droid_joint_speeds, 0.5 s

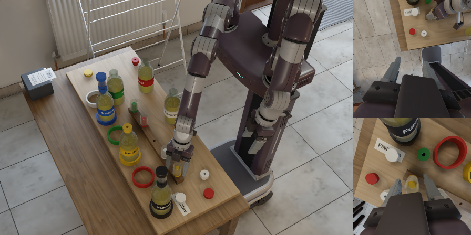R joints -41 78 10 53 -2 24 5, 492 187 93, 20 16 -97, 61 -79 0, 60. L joints 41 0 27 124 25 25 -84, 305 347 336, 19 -8 -98, -35 -94 1, 60. Torso joints 870. Base. Camera 985 925 1478, -35 -54 -77, -86 51 4

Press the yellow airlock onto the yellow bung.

[0.00, 0.01, -0.01, -0.01, 0.00, 0.01, 0.00, 0.85, 0.00, 0.00, 0.00, 0.00, 0.00, 0.00, 0.00, 0.36, 0.000, 0.000, 0.000, 0.000]
